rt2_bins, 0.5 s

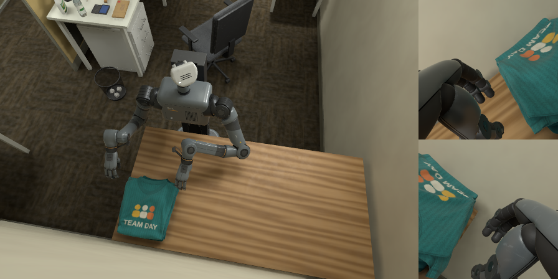R 479 -333 175, 25 2 -97, 97 6 25, 46, tips 17 15 124, 26 77 125, 6 78 124, -15 79 121. L 479 46 177, 25 -3 -97, -96 9 -25, 40, tips 17 -20 123, 26 -76 124, 6 -77 124, -15 -79 121. Base. Camera 811 265 1557, -41 -7 -91, -16 99 0

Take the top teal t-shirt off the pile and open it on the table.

0 128 149 101 130 96 120 131 128 128 128 128 129 128 128 129 128 128 128 128 127 102 104 126 96 137 132 128 128 128 128 128 128 128 128 128 128 128 128 128 128 128
